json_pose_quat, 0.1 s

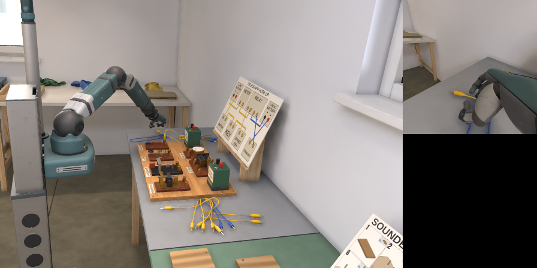R 584 550 51, -7 51 -86, 98 17 2, 11, tips 17 28 107, 18 66 108, 6 43 74. Base. Camera -13 -1443 755, 39 86 -33, 92 -39 7
{"arm": {"position": [0.584, 0.550, 0.051], "rotation": [0.199, -0.618, -0.740, -0.178], "gripper": 0.011, "thumb": [0.017, 0.028, 0.107], "index": [0.018, 0.066, 0.108], "middle": [0.006, 0.043, 0.074]}, "base": [0.000, 0.000, 0.000]}

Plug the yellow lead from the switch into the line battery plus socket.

{"arm": {"position": [0.585, 0.552, 0.051], "rotation": [0.199, -0.617, -0.740, -0.179], "gripper": 0.012}}
